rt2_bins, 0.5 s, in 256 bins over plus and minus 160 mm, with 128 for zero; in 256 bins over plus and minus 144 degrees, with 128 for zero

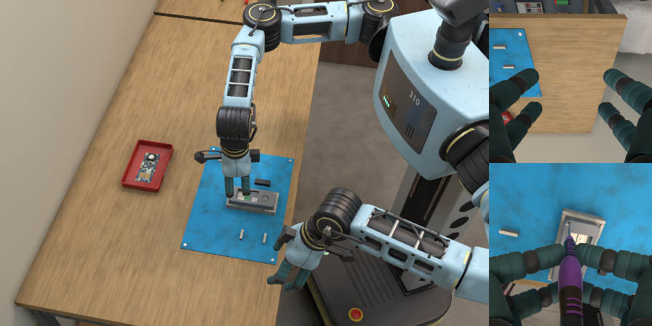R 487 -44 86, -2 -1 -100, -25 -97 1, 3, tips 18 -10 107, 19 9 107, -19 5 109, -19 -5 109. L 479 233 177, 31 -17 -94, 49 87 0, 58, tips 19 37 131, 19 -36 131, -19 -37 131, -19 36 131. Base. Camera 707 680 1135, -19 -59 -79, -95 31 0

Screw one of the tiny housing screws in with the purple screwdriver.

0 136 115 128 128 128 183 255 128 128 128 128 128 128 128 128 128 128 128 128 128 128 128 128 128 128 123 128 128 128 128 128 128 128 128 128 128 128 128 128 128 128
